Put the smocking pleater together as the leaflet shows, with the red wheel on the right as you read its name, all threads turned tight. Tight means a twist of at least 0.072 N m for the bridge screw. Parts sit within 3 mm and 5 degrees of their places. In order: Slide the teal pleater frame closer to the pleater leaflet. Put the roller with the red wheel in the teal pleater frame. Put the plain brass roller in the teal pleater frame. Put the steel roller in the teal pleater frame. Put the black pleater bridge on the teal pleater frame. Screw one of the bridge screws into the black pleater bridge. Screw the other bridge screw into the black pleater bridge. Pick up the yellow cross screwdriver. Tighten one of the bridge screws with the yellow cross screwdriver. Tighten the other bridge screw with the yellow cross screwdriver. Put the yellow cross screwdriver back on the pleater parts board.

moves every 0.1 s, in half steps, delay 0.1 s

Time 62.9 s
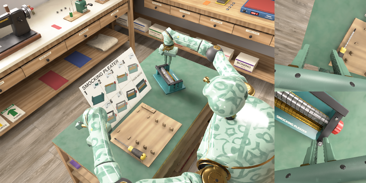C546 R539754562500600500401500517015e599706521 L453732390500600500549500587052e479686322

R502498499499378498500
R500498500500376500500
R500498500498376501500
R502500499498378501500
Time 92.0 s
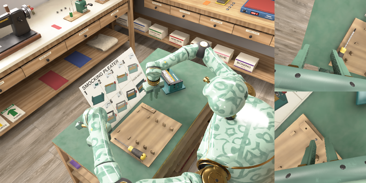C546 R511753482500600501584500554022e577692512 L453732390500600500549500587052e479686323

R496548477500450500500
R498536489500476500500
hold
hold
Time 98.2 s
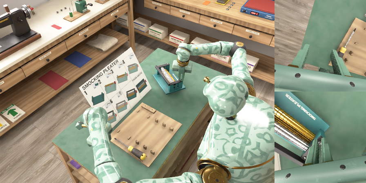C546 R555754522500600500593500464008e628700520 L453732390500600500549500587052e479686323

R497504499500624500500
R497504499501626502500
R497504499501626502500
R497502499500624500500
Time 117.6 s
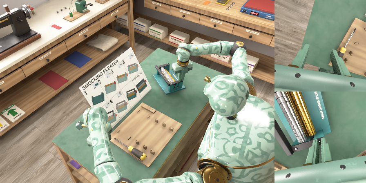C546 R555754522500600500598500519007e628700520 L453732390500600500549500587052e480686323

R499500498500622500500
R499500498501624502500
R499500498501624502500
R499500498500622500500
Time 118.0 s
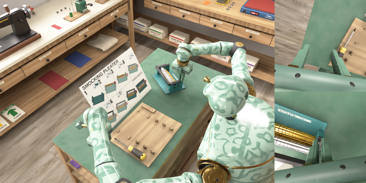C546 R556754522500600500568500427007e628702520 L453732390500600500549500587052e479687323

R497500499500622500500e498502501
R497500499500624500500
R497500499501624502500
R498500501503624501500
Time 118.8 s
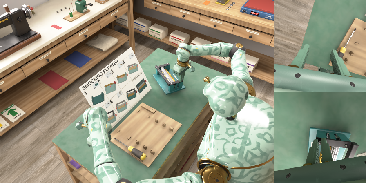C546 R556754522500600499420500440007e628703520 L453732390500600500549500587052e479687322

R498498501502624499500
R498498501500624500500
R498498501500622500500
R498498501502624499500
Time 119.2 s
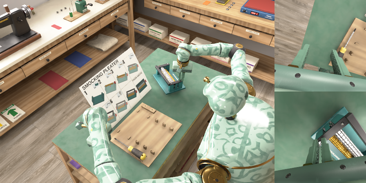C546 R555754522500600499403500525007e628704521 L453732390500600500549500587052e479687323

R498498501502624499500e503500501
R498498501503624501500
R500498500501622502500
R500498500500622500500
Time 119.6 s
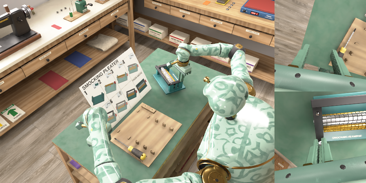C546 R555754522500600500459500591007e628704521 L453732390500600500549500587052e479687323

R500498500500616500500
R500498500500574500500
hold
hold
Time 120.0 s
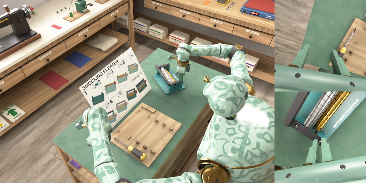C546 R555754522500600500533500594007e628706521 L453732390500600500549500587052e479687323

R500498500500500500500
R500498500500492500510
R500498500500450500508
R500500500500406500500e500490500
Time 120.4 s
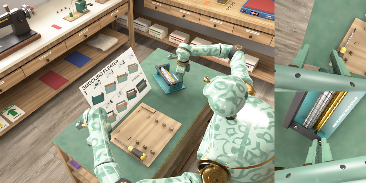C546 R555754522500600500533500595018e628706521 L453732390500600500549500587052e479687323

R502500499500382500500
R502498499501376502500
R502500499500376500500
R500500500500376500500
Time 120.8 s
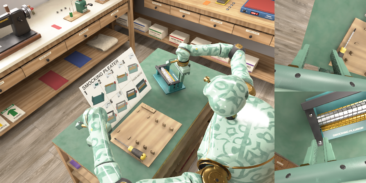C546 R555754522500600500458500591015e628704521 L453732390500600500549500587052e479687323

R500498500500376500500
R502498499500378500500
R502500499500376500500
R502500499500376500500e503490501
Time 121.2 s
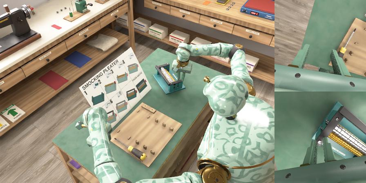C546 R555754522500600500403500523015e628704521 L453732390500600500549500587052e479687323

R500498500498376501500
R499498498500378500500
R501500497500376500500
R502498499500376500500
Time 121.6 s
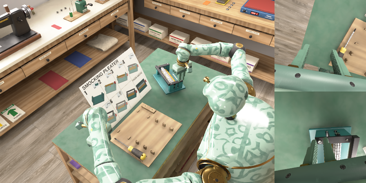C546 R555754522500600500421500438015e628703520 L453732390500600500549500587052e479687323

R503498501498378501500
R500500500498378501500
R500500500500378500500e498492501
R500498500500376500500
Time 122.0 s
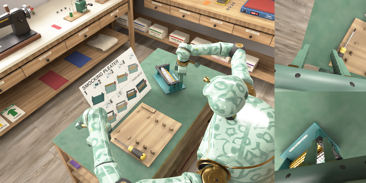C546 R555754522500600500498500400015e628702520 L453732390500600500549500587052e479687323

R502498499500376500500
R502500499498376501500
R502500499498376501500
R500498500500376500500e500490500
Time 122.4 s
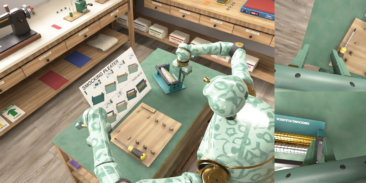C546 R555754522500600500577500437015e628701520 L453732390500600500549500587052e479687323

R500498500500378500500
R502498499500376500500
R502500499500378500500
R500498500498384501500
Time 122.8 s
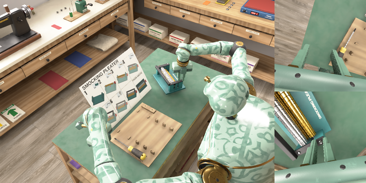C546 R555754522500600500598500521015e628700520 L453732390500600500549500587052e479687323

R500498500500426500500
R502500499500472500500
hold
hold
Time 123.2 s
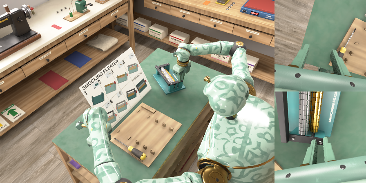C546 R555754522500600500572500569015e628700520 L453732390500600500549500587052e479687323

R500498500500500500485
hold
hold
hold
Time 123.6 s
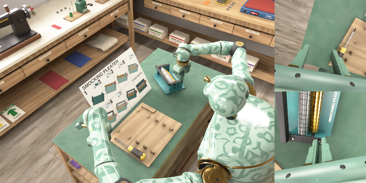C546 R555754522500600500572500569007e628700520 L453732390500600500549500587052e479687323

R502498499500508500500
R500498500500550500500
R500498500500596500500e500498500 Le499500498
R499498498500618500500
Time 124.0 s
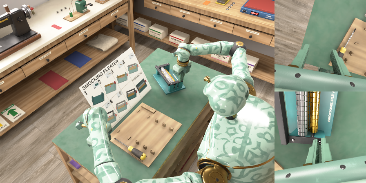C546 R555754522500600500581500558007e628700520 L453732390500600500549500587052e479687323

R499498498502622499500
R499498498502622499500
R499498498501624502500
R499498498501624502500
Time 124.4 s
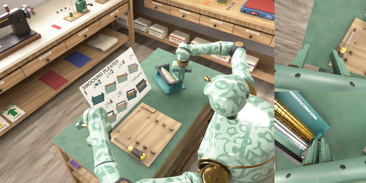C546 R555754522501600500597499475007e628700520 L453732390500600500549500587052e479687323

R499498498501624502500
R499498498500622500500e499500503
R497498499500622500500
R497498499500624500500
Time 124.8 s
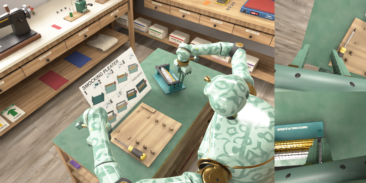C546 R556754522500600500541500409007e628702520 L453732390500600500549500587052e479687323

R497498499503624501500
R497498499503624501500
R498498501503622501500
R498498501501622502500e500500500
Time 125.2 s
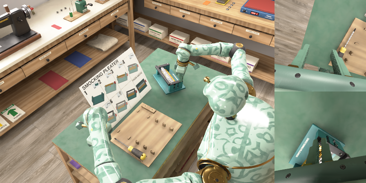C546 R556754522500600500444500417007e628703520 L453732390500600500549500587052e479687322

R498498501501624502500
R498498501500624500500
R498498501502622499500
R498498501502622499500
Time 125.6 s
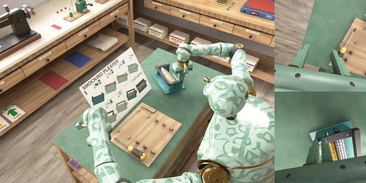C546 R555754522500600499400500492007e628704520 L453732390500600500549500587052e479687322

R498498501502622499500
R498498501500624500500e498498501
R498498501503624501500
R500498500503622501500
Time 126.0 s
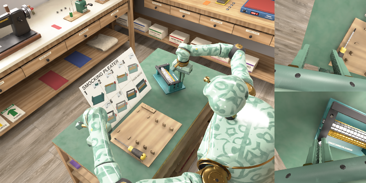C546 R555754522500600499424501564007e628704521 L453732390500600500549500587052e479687323

R501498502500622500500
R500498500500624500500
R500498500500616500500
R500498500500572500500
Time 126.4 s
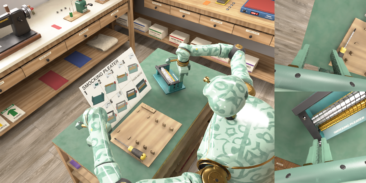C546 R555754522500600500503500600007e628705521 L453732390500600500549500587052e479687322

R500498500500528500500
hold
hold
R500492500501500502515 L539524523500506500500
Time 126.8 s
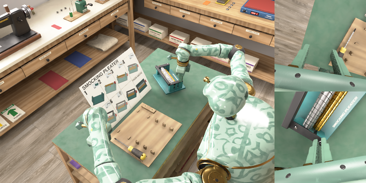C546 R555754522500600500535500594007e627706521 L453732390500600500549500587052e479687323

R500486500 L580548548500510500500
R502472499 L598560560500512500500
R503460501 L598558560500514500500
R500454500 L597558559500514500500
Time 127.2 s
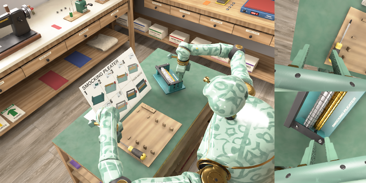C546 R555751522500600500535500594022e628705521 L466740398500600499554501584052e478689326

R500454500 L591554556502512499500
R500472500 L558534535502508499500
R502490499 L524512514
hold
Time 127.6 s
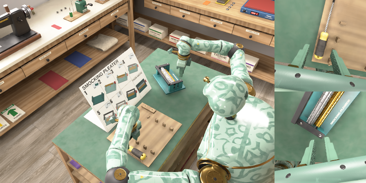C546 R555743522499600500535500594022e627703521 L484751408500600499561501579052e476692336

hold
hold
hold
L499542505500500500484
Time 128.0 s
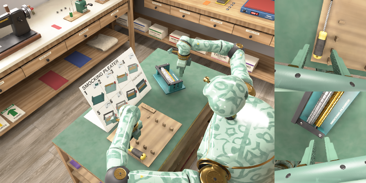C546 R555743522500600500535500594022e627703521 L484751408500600500561500579052e476692336

L498584508
L499590505
L499570503
L503546501
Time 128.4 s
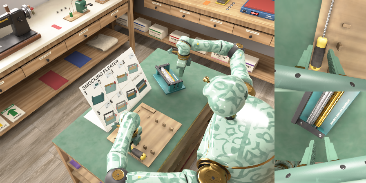C546 R555743522500600500535500594022e627703521 L483766410500600500561500579036e475700338

L502528499
L500514500
hold
hold
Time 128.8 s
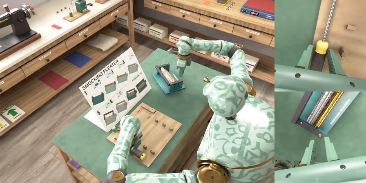C546 R555743522500600500535500594022e627703521 L484771410500600500561500579036e475705338

L502498499501500502464
hold
hold
hold
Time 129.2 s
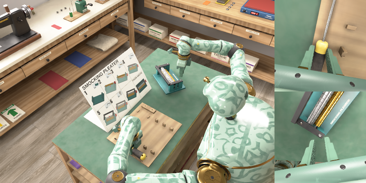C546 R555743522500600500535500594022e627703521 L484771410500600500561500579028e475705338

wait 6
R497484483498456504528e503486501 L502462499
R493468469493412509500 L503428501502506499500
R494460462493392511500 L515412510505532497500
R494462462494392513500 L526418520509564495500
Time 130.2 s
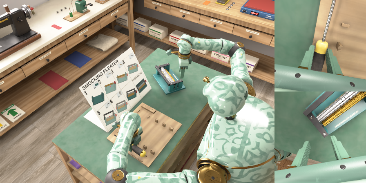C546 R554739518496600496495503600050e627701520 L484762410500600501564499576028e475700337

R491464461496392514500 L533430529513590495500e500502507
R491462461498392517500 L538442533518604494500
R491462461500392519500 L541454534521608497500
R492462463501392521500 L541456534524608502500
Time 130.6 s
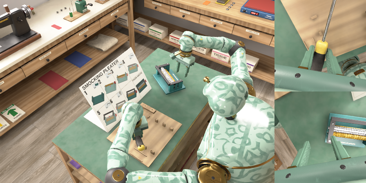C546 R552731510491599490425500567050e627699520 L491748416508599510598491520028e475699339

R494464462502394522500 L541458534526608505500
R493462460503394524500 L543458533529608506500
R493462460505394527500 L544456535531608509500e500540532
R492462463506394529500 L541456534533606513500
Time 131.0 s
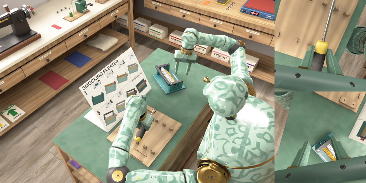C546 R551723502485597482401484495050e626697520 L500739423516597520582498443028e475705343

R492462463508396530500e496484498 L541458534537604515500
R492460463510396533500e498480497 L541456534539604519500
R493462460511396535500e495488499 L541456534541602522500
R494462462511398535500e493492500 L541456534542600524500
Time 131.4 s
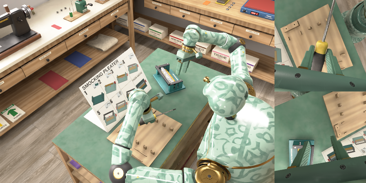C546 R549715494479595476438468428050e625694520 L508730430524592530519526405028e476713352

R492462463512400537500e491494501 L542458536546598526500
R492462463514400540500e493492500 L541456534547598528500
R493462460518400543500e490490499 L543456533549596532500
R494462462519400544500e490490499 L543456533551594535500
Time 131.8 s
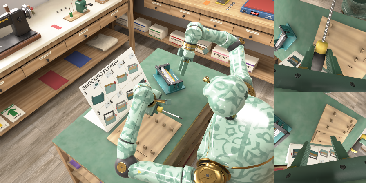C546 R547707486474591469512471405050e623692520 L517720438533586539448551431028e480720363

R492462463519402544500e490490499 L541456534555590537500
R492460463520404546500e490490499 L541454534556588539500e537522562
R493460460522406550500e490490499 L541456534557586541500e533510552
R493460460523406551500 L541454534559584544500e533504548
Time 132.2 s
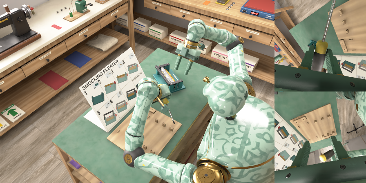C546 R545699478469587463577500436050e621690520 L525711445539578549411545500028e487726377

R494462462526406552500 L543454533561582545500e534504545
R492462463526410552500 L539458530559574544500e531502540
R492462463528410555500 L525472518538548529500e520502526
R492462463529412557500 L510488506515518510500e508502509
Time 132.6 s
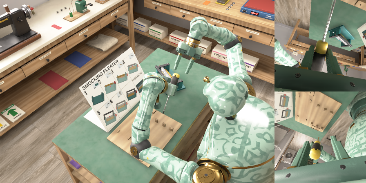C546 R543690469463582456589545509050e617687519 L534702452546569556422502562028e495727387

R491460461530412559500
R494462462528420555500
R497476476519450535500
R500492493508482514500
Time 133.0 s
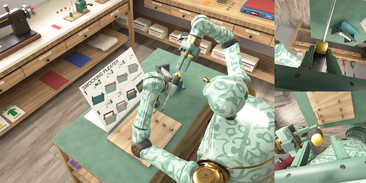C546 R542684463459577451552564557050e614686519 L534702452547568556423501563028e495727388

R500498500
hold
R500502496
R493512488
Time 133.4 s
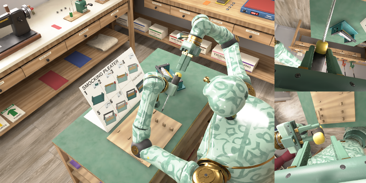C546 R542683462459577451549564559050e613686519 L534702452547568556422501563028e495727388

R486522480499498498500
R481530476
R481530476
R481530476
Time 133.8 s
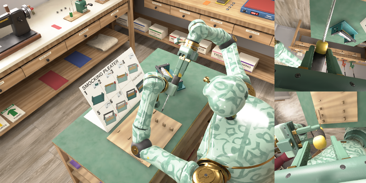C546 R538689459460577450549564560050e611687519 L534702452546568556422501563028e495727387

R484532477
R484534477
R485530479
R491518484
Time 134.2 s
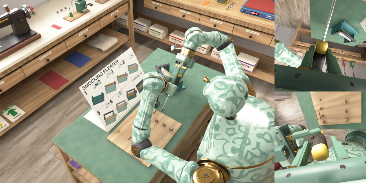C546 R535695454460577450549564560050e607689520 L534702452546568556422501563028e495727387

hold
R502500499
R503500501498500501460
R502500499500500500460
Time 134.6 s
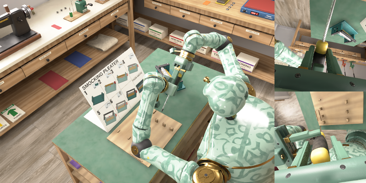C546 R534697453460577450549564559049e606689520 L534702452546568556422501563028e495727387

R502498499500500500464
hold
hold
L500500500
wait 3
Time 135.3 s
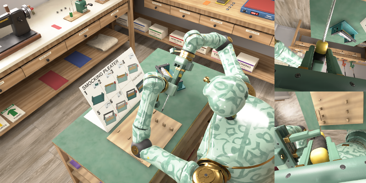C546 R534697453460577450549564559029e606689520 L534702452547568556423501563028e495727388

hold
L502500499500500500522
hold
hold
hold
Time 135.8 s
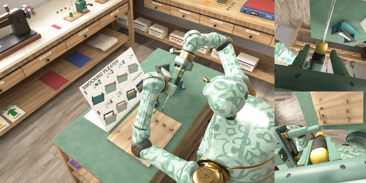C546 R534697453460577450549564559029e606689520 L534702452547568556423501563050e495727387

L489482486
L470454462
L457432442
L453424437
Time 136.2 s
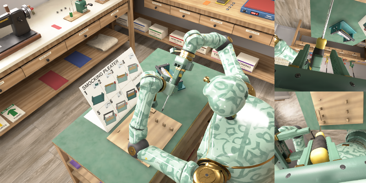C546 R534697453460577450549564559029e606689520 L530696447546568556423501563050e492723385

L464440451
L484470477
L497492495
hold
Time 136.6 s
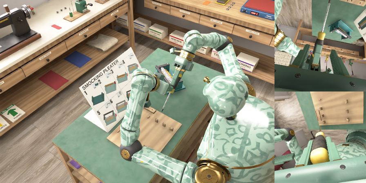C546 R534697453460577450549564559029e606689520 L524686439547568556423501563050e485712376

hold
hold
R501504546502514487500
R501508592502526476500e533496501
R503508615502532471500
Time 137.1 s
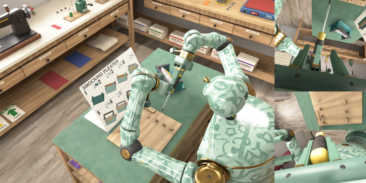C546 R534697456461578452553562558029e607689520 L523686439547568556423501563050e485712376

R505508615503534470500
R504508614505536469500
R504508614506536471500
R504510616507536473500
